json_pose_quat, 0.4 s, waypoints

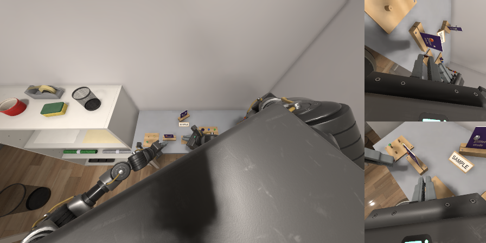R 356 -192 75, 65 37 -66, 50 -87 0, 5. L 382 -71 73, 29 -74 -60, 8 -61 79, 12. Base. Head -30 60. Camera 108 -34 789, 43 -25 -87, -50 -87 0
{"right": {"position": [0.356, -0.192, 0.075], "rotation": [0.106, -0.881, -0.236, -0.397], "gripper": 0.005}, "left": {"position": [0.382, -0.071, 0.073], "rotation": [0.430, 0.890, 0.098, 0.115], "gripper": 0.012}, "base": [0.000, 0.000, 0.000], "head": [-0.523, 1.046]}

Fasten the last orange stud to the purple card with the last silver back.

{"right": {"position": [0.356, -0.182, 0.077], "rotation": [0.108, -0.882, -0.235, -0.395], "gripper": 0.000}, "left": {"position": [0.374, -0.095, 0.062], "rotation": [0.412, 0.892, -0.048, 0.182], "gripper": 0.000}}
